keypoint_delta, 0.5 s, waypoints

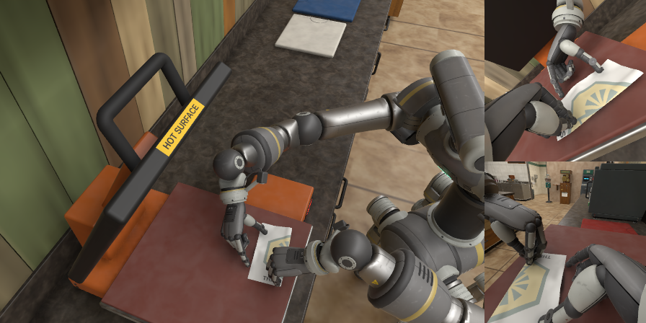R 33 783 442, 54 79 -29, -45 -1 -89, 57, tips 14 -10 103, 13 82 105, 5 37 62, -8 34 56, -18 33 50. L 87 780 384, -13 99 3, 97 14 -22, 0, tips 11 -39 104, 19 -38 104, 4 -42 105, -11 -38 102, -23 -40 92. Camera 892, 0 74 67, 100 -1 0

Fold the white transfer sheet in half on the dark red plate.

R486475504501501506498502498t499499500i499506499r500500500l500500500 L500488500500501499500501499t502495498i498503499m500500500r499496502l498497501
